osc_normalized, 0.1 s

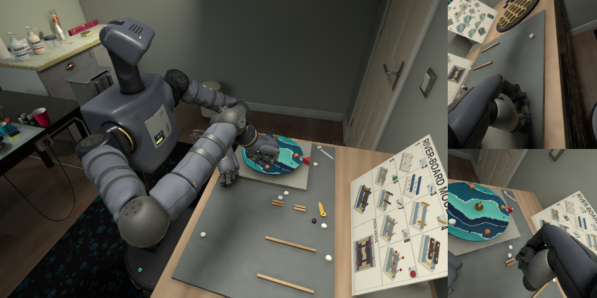R 506 -32 184, 0 0 -100, 76 65 0, 0, tips 21 44 80, 17 48 124, 6 44 75, -10 40 66, -23 39 60. L 362 -2 26, 0 0 -100, -50 86 0, 8, tips 15 -35 124, 24 -58 125, 6 -58 124, -10 -40 63, -21 -39 57. Base. Camera 609 -623 742, -28 72 -64, 95 32 -5

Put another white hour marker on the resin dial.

[0.000, 0.000, 0.000, 0.000, 0.000, 0.000, 1.00, 0.000, 0.000, 0.000, 0.000, 0.000, 0.000, 0.000, 0.000, 0.000, 0.000, 0.000, 0.000, 0.000, 0.000, 0.000, 0.009, 0.030, 0.074, 0.000, 0.000, 0.000, 1.00, 0.000, 0.000, 0.000, 0.001, 0.007, 0.002, 0.000, 0.000, 0.000, 0.000, 0.000, 0.000, 0.000, 0.000, 0.000, 0.000, 0.000, 0.000]
